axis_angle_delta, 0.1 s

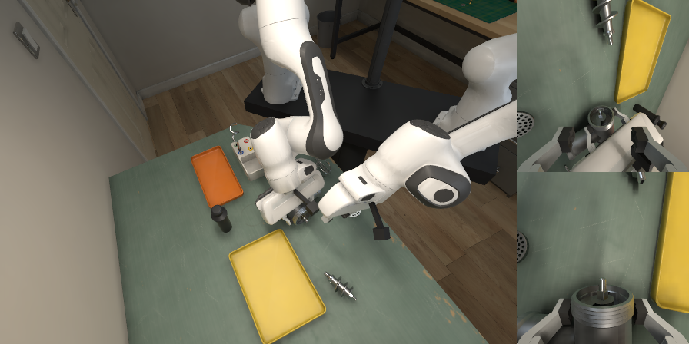R 615 4 41, 19 44 -88, 91 -41 0, 62. L 615 108 118, 45 -36 -82, 70 -43 57, 63. Camera 924 145 727, -45 -38 -81, -50 86 -12

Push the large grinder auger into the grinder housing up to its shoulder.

right position: 0.1 0.2 -0.2; rotation: -0.94 0.35 -0.01 3.2; gripper: 8.0
left position: -0.5 1.1 1.0; rotation: 0.82 0.07 0.56 0.5; gripper: 8.0
